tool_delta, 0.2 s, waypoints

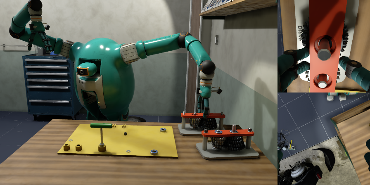R -562 106 1424, 0 100 0, 90 0 -44, 126, tips 0 -75 146, 12 74 147, -12 74 147. L 331 408 1203, -2 100 1, -2 1 -100, 45, tips 0 33 146, 12 -30 147, -12 -30 147. Base. Camera 507, 0 24 97, 100 -1 0

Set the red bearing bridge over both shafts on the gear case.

R500500500 L500500500500500500508t500503500i500495500m500495500 B500500500
